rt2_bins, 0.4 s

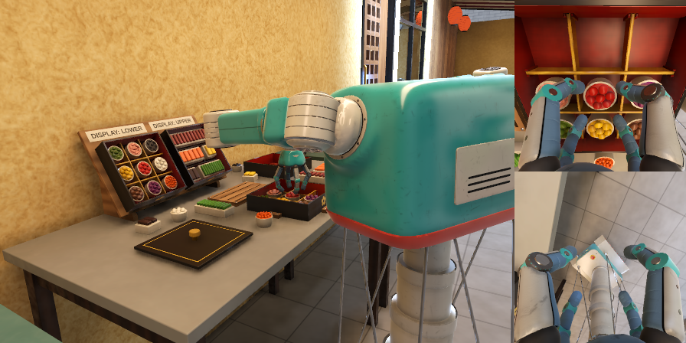R 356 -276 894, 0 -1 -100, -99 -10 0, 80, tips 0 -47 123, 47 0 123, 0 46 123, -46 0 123. L 463 67 840, -1 0 -100, -27 -96 0, 56, tips 0 35 123, 35 0 123, 0 -34 123, -34 0 123. Base. Camera -535 688 1188, 87 -43 -24, -45 -89 -4

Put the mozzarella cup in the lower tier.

0 128 128 128 128 128 128 95 128 128 128 128 128 128 128 128 128 128 128 128 128 128 129 128 128 128 142 128 128 128 128 128 128 128 128 128 128 128 128 128 128 128
